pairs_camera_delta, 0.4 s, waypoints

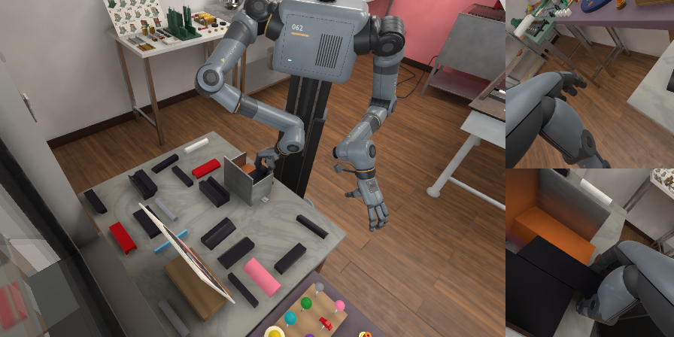R 46 15 1179, -8 81 58, -69 -46 55, 24, tips 17 26 124, 25 66 125, 6 66 124, -14 43 56. L 380 152 1016, -4 68 73, -41 -68 61, 96, tips 17 29 114, 31 -121 114, 6 -122 115, -20 -122 112. Base. Camera 854, 6 -72 -69

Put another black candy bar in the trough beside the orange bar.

R: position x=+0 y=+0 z=+0 rotation rx=-0.1 ry=-0.1 rz=+0.1 grip=+8 thumb thumb_x=+0 thumb_y=-4 thumb_z=+0 index index_x=+0 index_y=+5 index_z=+0 middle middle_x=+0 middle_y=+5 middle_z=+0 ring ring_x=+0 ring_y=+0 ring_z=+0 | L: position x=+0 y=+0 z=+0 thumb thumb_x=+0 thumb_y=+0 thumb_z=+0 index index_x=+0 index_y=+1 index_z=+0 ring ring_x=+0 ring_y=+0 ring_z=+0
